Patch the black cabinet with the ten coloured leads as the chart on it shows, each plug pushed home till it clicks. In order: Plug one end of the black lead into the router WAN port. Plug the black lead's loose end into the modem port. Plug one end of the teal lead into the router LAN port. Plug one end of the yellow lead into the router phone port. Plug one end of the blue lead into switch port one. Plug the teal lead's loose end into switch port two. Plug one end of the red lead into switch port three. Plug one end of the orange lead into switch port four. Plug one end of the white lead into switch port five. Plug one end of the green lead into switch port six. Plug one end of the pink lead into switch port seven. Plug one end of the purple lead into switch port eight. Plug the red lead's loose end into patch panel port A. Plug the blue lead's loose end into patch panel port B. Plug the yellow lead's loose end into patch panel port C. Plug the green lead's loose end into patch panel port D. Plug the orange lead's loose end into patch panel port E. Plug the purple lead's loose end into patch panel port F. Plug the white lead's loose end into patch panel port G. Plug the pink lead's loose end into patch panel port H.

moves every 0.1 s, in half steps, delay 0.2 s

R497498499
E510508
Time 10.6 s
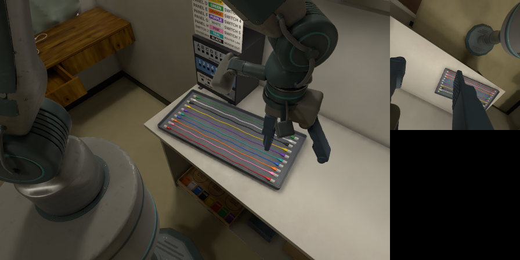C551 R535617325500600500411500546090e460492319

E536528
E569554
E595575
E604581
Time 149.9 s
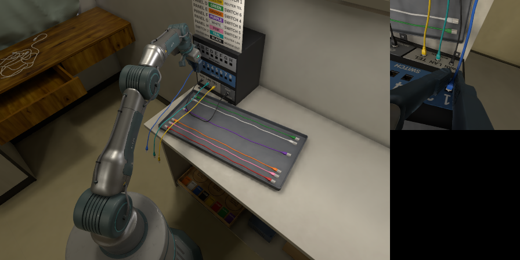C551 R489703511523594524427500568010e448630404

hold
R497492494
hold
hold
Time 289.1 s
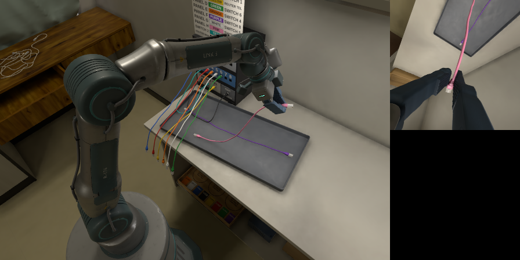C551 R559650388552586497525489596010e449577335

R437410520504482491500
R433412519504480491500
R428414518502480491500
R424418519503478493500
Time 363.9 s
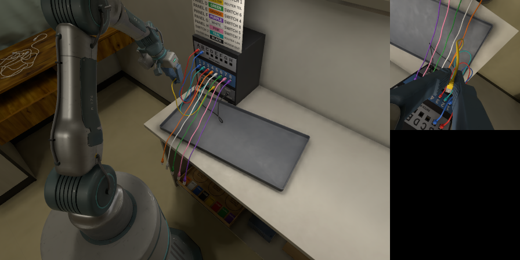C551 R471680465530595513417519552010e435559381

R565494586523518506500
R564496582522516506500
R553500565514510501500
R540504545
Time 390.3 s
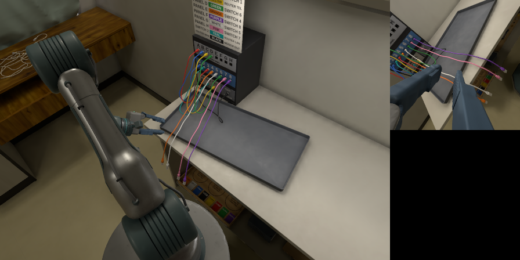C551 R451703411574558533481566427030e426576359

R480536467477450480500
R481540474474450482500
R484544481474450483500
R486548485475448482500
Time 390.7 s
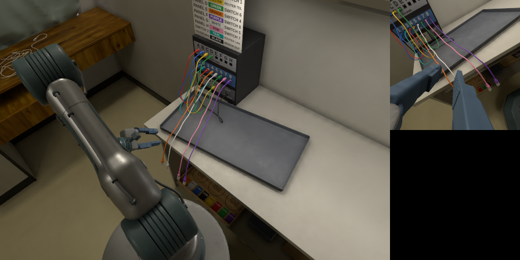C551 R447711404567554550521552417030e417581356

R489556489474448483500
R490564492470450485500
R491572492470450486500
R489578494470450489500
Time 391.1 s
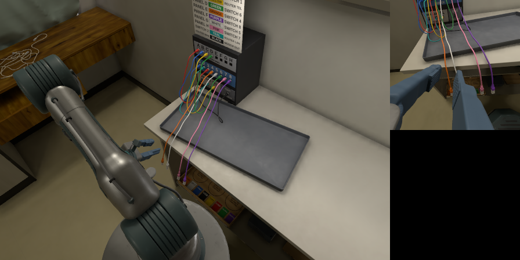C551 R444722402553557562557530424030e412589357

R490584494470450492500
R493580497471454495500
R494552497482470498500
R498520497
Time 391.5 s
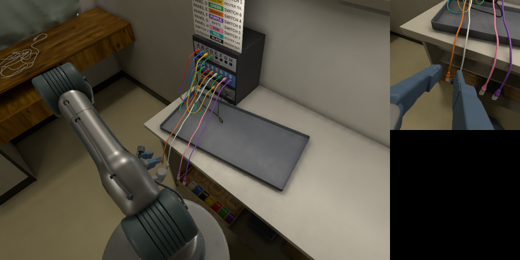C551 R442740401535568564583509445030e413599365

R498500497498498501500
R501498497
hold
hold
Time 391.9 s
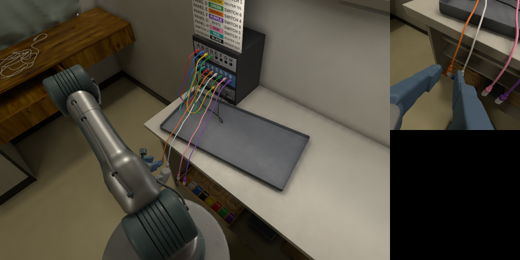C551 R441745401529572563588506453030e415604368

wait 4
R500498500
hold
hold
hold
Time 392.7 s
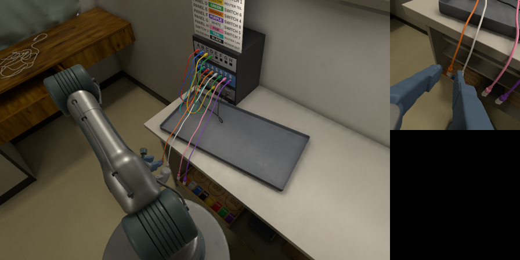C551 R441745401529572563588506453030e416603369

R506512513501510497497
R511526529501518494500
R514534536500520496500
R515532533501516497500
R513526525
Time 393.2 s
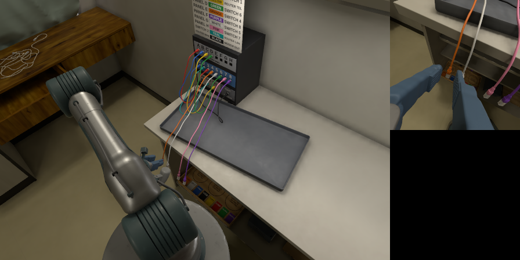C551 R443748404535571561585504447027e416607370

R512520519500504500500
R511516514500500500500
R511516514
R503510510
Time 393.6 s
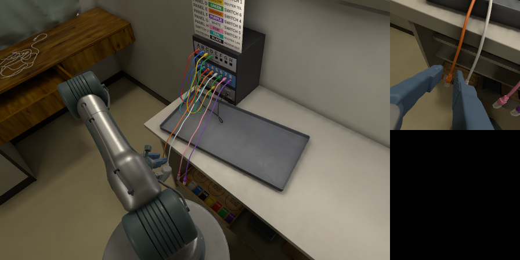C551 R445754410540571558580503441027e418613374

R493500508
hold
hold
hold
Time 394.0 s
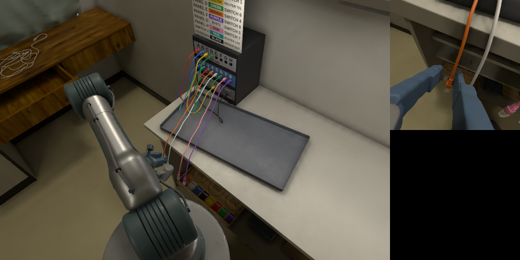C551 R446757413540571558581503441027e420615375

R499498498500498500473
hold
R500498497500500500500
hold
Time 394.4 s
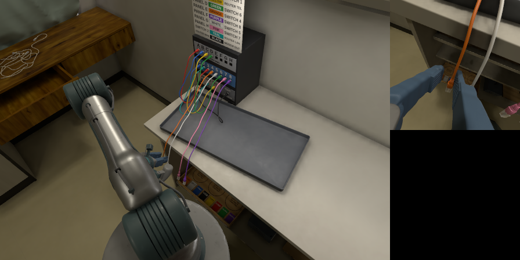C551 R446757413539571559581503442017e419615375

hold
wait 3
R499468496509522508500
R499440493518544517500
R499426490523552519500
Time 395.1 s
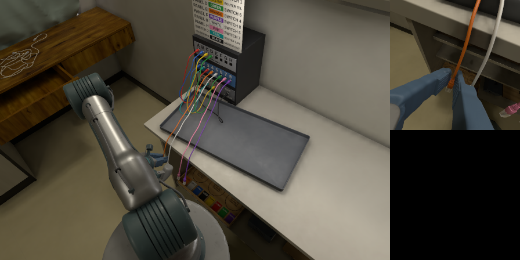C551 R446757413540571558581503441010e419615375

R502430491523552519500
R503432495523552520500
R504432500524552522500
R508432502524552522500
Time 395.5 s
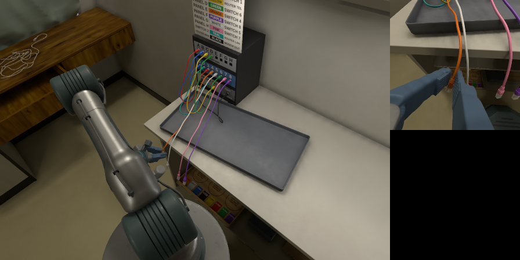C551 R446744412550568554555523420010e418604370

R510432505522552520500
R510432508523552521500
R512432510524550522500
R514434511523550522500
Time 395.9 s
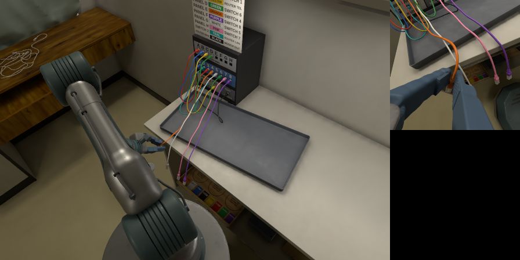C551 R447730412557569544517543411010e421592366

R514438512523550523500
R515438515521550523500
R516438516523550523500
R518438519522550523500
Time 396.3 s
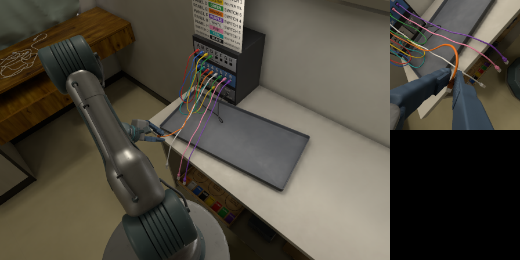C551 R449717415560572534476557422010e428580363

R521436524521550524500
R525434529524550525500
R528432534525550524500
R531432538523548524500
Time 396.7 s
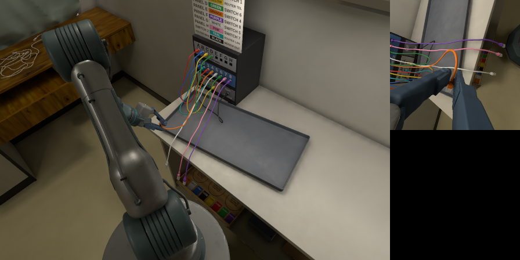C551 R453704420558578524440560447010e437570360

R533434543522548525500
R538440549523548525500
R543446553523548524500
R546456559523550525500
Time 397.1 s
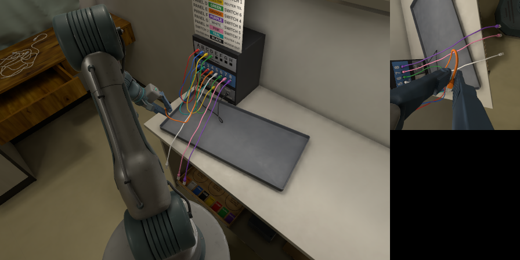C551 R460690429550585518417553484010e448563357

R551468566521550527500
R557480575520546525500
R559488581520540521500
R560490583519536518500
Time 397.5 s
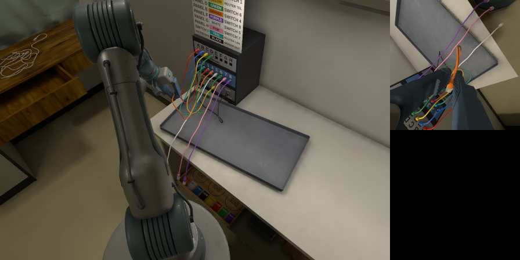C551 R469681442539591515409535524010e459562359

R562492582519532517500
R564492581518528516500
R564492583518524513500
R565494582519522511500
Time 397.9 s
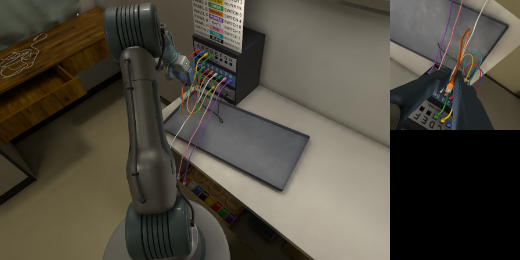C551 R482679460530594517416517552010e468568366

R564496577519520509500
R554498560514512504500
R539500540
R522500520
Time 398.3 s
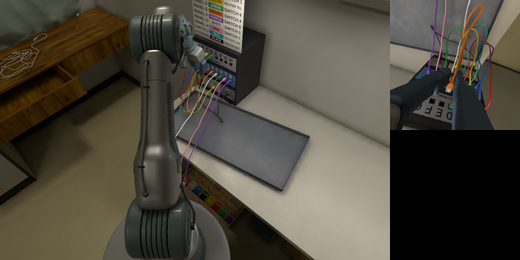C551 R496679477525594524426502567010e476578374

hold
hold
hold
R499498499
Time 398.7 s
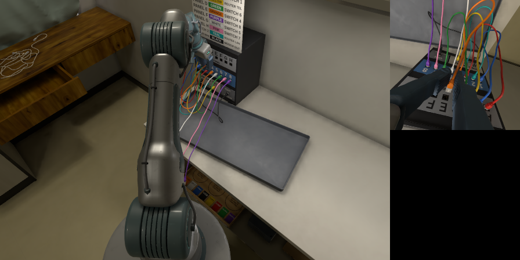C551 R502680484525593526427500569010e479583377

hold
hold
hold
hold
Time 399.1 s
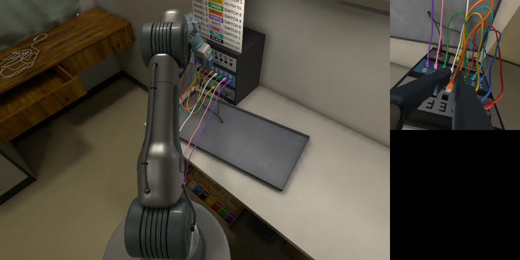C551 R502680484525593526427500569010e479583378

hold
R511496509501502504500
R521494519503502506500
R522496520
R515496513501500501500
R508496506
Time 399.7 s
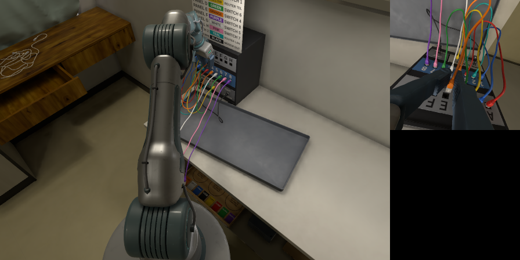C551 R504679486523594527428498569010e480585379

R507494504
R507496504
R507498504
R507498501
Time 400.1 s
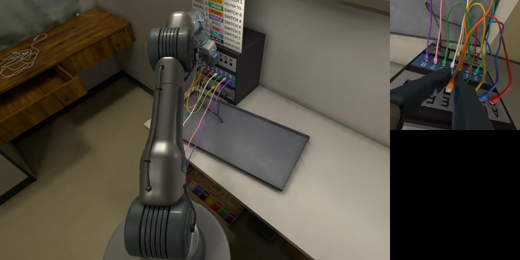C551 R506679489523594527428497569010e482588380

R506496503
R506496503
hold
hold
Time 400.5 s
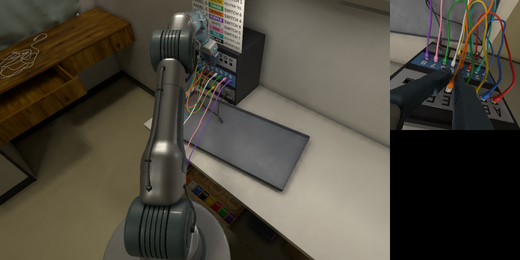C551 R508680490523594527428498569010e482590381

hold
R506496503
R510494507
R513494510
R514494511
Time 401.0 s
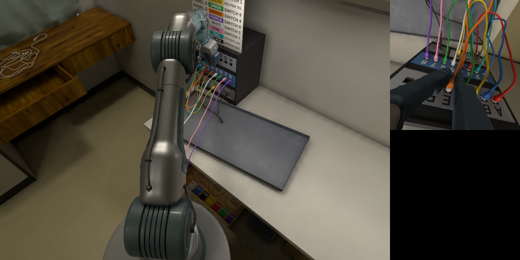C551 R508680490523594527428498569010e483591382

hold
hold
hold
R510494507
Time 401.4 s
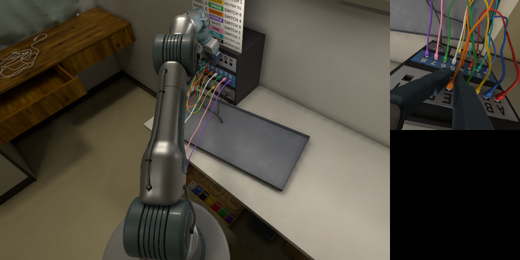C551 R509680491522594526428498570010e483594383

R511494509
R513494510
R511494509
R506494503
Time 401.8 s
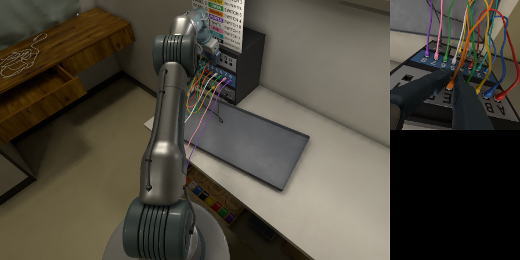C551 R509680491522594526428498570010e484594383

R499494496
R497494494
hold
hold
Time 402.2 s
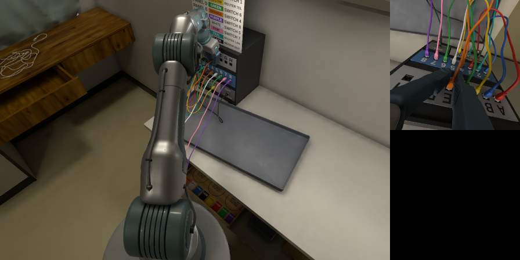C551 R509680491523594527428498569010e483593382

R500494494500500500510
R499494496500500500506
hold
hold
hold
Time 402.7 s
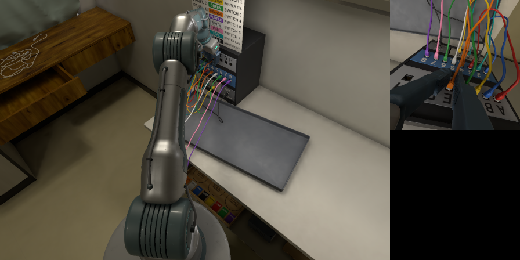C551 R509680491522594527428498569013e483592382

R497488494
R492474491
R487448484
R482436473500500500514
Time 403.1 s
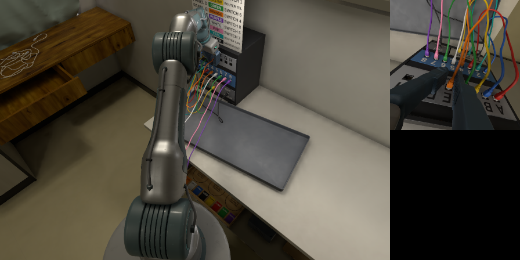C551 R509679491523594527428498569016e483592382

R468458444490496498500
R453496415479490495500
R446520402475484491500
R449526399474482488500
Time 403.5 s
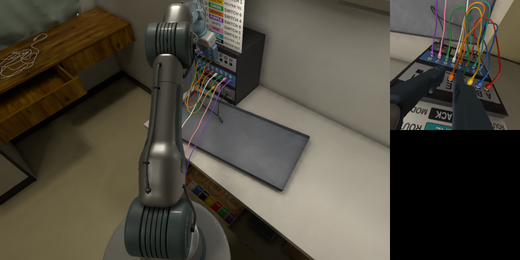C551 R505669485523594525427500568030e481582377

R449530397473478486500
R451532397471476484500
R452532398472472482500
R454532400472468479500
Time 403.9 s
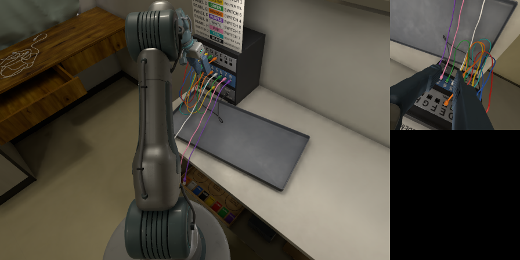C551 R494674465528595511419517557030e473572370

R454532402471462476500
R455534406471456475500
R462532411471454473500
R466530417472452473500
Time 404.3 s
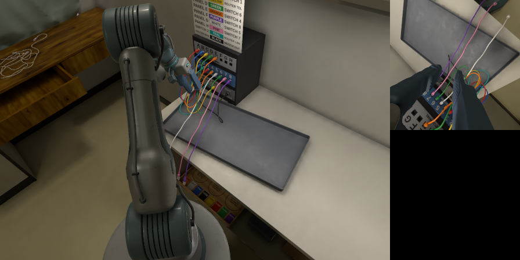C551 R483682444541591501413539531030e464567365

R470528423471450473500
R474528424472450474500
R477526426472452473500
R479526429472450475500
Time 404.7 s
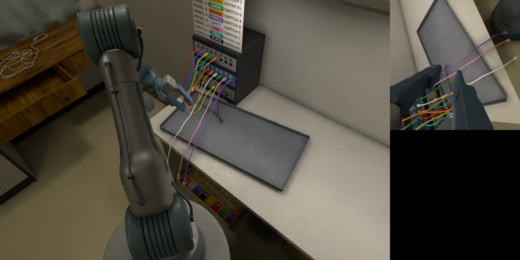C551 R476689427559581501420559490030e454566362

R481526433473450476500
R483526436472450477500
R484526441474450476500
R484526444474450477500
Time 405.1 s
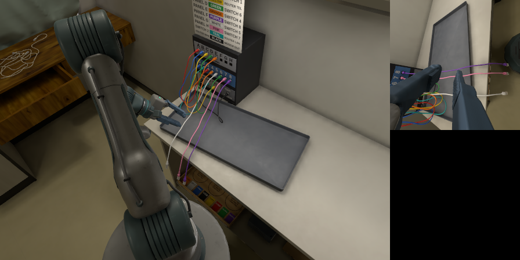C551 R471695412571569511443566451030e443567360

R484526447472448477500
R485528450472448478500
R486530456473450479500
R487530460473450480500
